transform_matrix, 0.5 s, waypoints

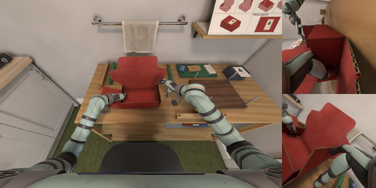R 470 -140 123, 28 22 -93, 83 43 35, 81, tips 13 -11 103, 17 88 104, 4 90 105. L 493 131 27, 71 -5 -70, -11 98 -18, 0, tips 9 -34 103, 18 -41 104, 4 -44 106. Base. Head 0 50. Camera 108 -1 584, 58 0 -82, 0 -100 0
right matrix: -0.478 0.832 0.283 0.470 0.876 0.427 0.224 -0.140 0.066 0.355 -0.933 0.123; gripper: 0.081; thumb: 0.013 -0.011 0.103; index: 0.017 0.088 0.104; middle: 0.004 0.090 0.105
left matrix: -0.693 -0.106 0.713 0.493 -0.202 0.978 -0.052 0.131 -0.692 -0.180 -0.699 0.027; gripper: 0.000; thumb: 0.009 -0.034 0.103; index: 0.018 -0.041 0.104; middle: 0.004 -0.044 0.106
base: 0.000 0.000 0.000
head: 0.001 0.872

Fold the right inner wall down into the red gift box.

right matrix: -0.549 0.734 0.399 0.473 0.836 0.492 0.243 -0.112 -0.018 0.467 -0.884 0.104; thumb: 0.013 -0.010 0.103; index: 0.019 0.090 0.103
left matrix: -0.673 -0.098 0.733 0.494 -0.194 0.980 -0.047 0.131 -0.714 -0.174 -0.679 0.017; thumb: 0.018 -0.066 0.083; index: 0.015 -0.020 0.091; middle: 0.004 -0.028 0.097
